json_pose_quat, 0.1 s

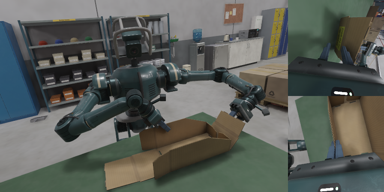R 385 43 94, -1 60 -80, 100 3 1, 2. L 429 329 60, 14 -82 -56, -3 -57 82, 35. Base. Camera 962 -172 475, -92 21 -34, 25 96 -10
{"right": {"position": [0.385, 0.043, 0.094], "rotation": [0.227, -0.658, -0.682, -0.224], "gripper": 0.002}, "left": {"position": [0.429, 0.329, 0.060], "rotation": [0.464, 0.883, 0.021, 0.068], "gripper": 0.035}, "base": [0.000, 0.000, 0.000]}

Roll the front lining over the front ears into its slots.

{"right": {"position": [0.384, 0.047, 0.090], "rotation": [0.217, -0.657, -0.692, -0.207], "gripper": 0.000}, "left": {"position": [0.439, 0.300, 0.065], "rotation": [0.464, 0.885, 0.022, 0.029], "gripper": 0.040}}
